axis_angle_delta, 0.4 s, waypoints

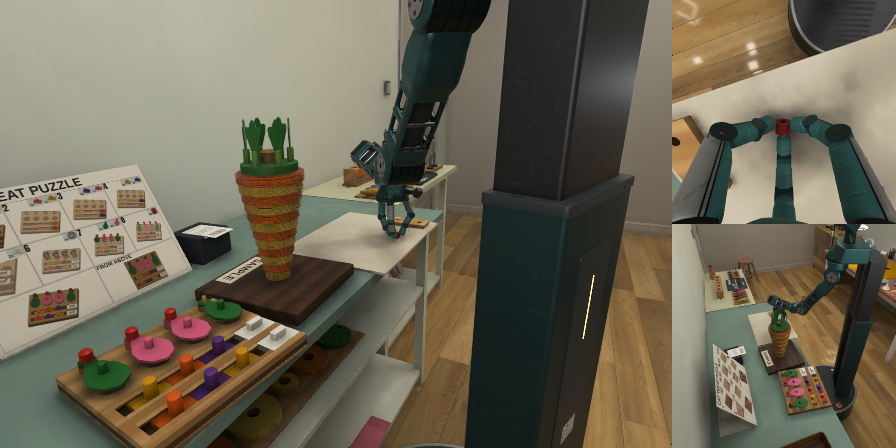R 422 -276 788, -10 0 -99, 46 88 -5, 18, tips 0 -20 152, 15 9 153, -13 7 153. Base. Camera -342 603 1185, 72 -62 -30, -66 -75 -3

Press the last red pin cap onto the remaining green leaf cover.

position: -0.2 -0.1 0.8; rotation: 0.13 -0.78 0.62 16.3; gripper: 0.0; thumb: 0.0 0.7 -0.2; index: -1.0 -0.6 -0.4; middle: 0.5 -0.3 -0.4
base: 0.0 0.0 0.0
